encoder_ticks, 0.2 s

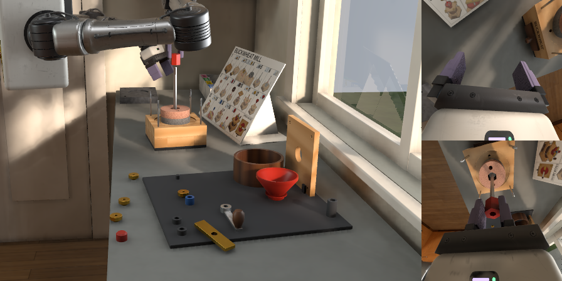R joints 95 30 -80 115 99 -99 1, 431 -75 293, 0 1 -100, 100 -8 0, 27. L joints 79 58 -85 129 67 -65 32, 464 180 180, 37 -33 -87, -67 -75 0, 94. Torso joints 352. Base. Camera -89 -1795 563, 34 89 -30, 94 -35 2
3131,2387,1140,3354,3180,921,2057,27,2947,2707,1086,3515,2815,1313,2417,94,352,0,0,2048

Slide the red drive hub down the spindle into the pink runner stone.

3125,2389,1136,3358,3173,925,2058,0,2947,2707,1086,3514,2816,1313,2416,94,352,0,0,2048
